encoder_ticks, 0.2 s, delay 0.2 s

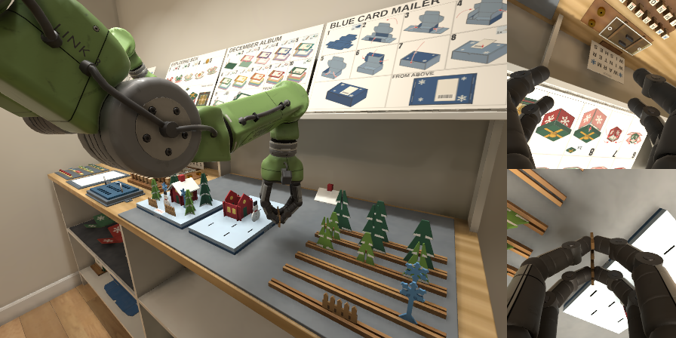R joints -1 2 32 66 142 123 10, 514 -170 89, -1 8 -100, -63 77 7, 0, tips 19 -5 145, 18 7 146, -18 6 145, -18 -5 145. L joints 23 14 26 97 40 -118 -39, 609 424 345, 59 26 -77, -52 84 -12, 85, tips 18 50 147, 18 -51 146, -18 -51 146, -18 51 146. Torso joints 831. Base. Camera 85 -446 348, 75 61 -27, 62 -78 -5
2037,2065,2407,2800,3659,3453,2156,0,19,-5,145,18,7,146,-18,6,145,-18,-5,145,2310,2203,2340,3147,2498,703,1603,85,18,50,147,18,-51,146,-18,-51,146,-18,51,146,831,0,0,2048

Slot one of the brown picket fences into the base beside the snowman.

1997,2205,2317,2718,3716,3387,2435,0,19,24,125,18,-36,111,-18,-35,112,-18,36,112,2311,2202,2340,3147,2499,703,1603,85,18,50,147,18,-51,146,-18,-51,146,-18,51,146,831,0,0,2048
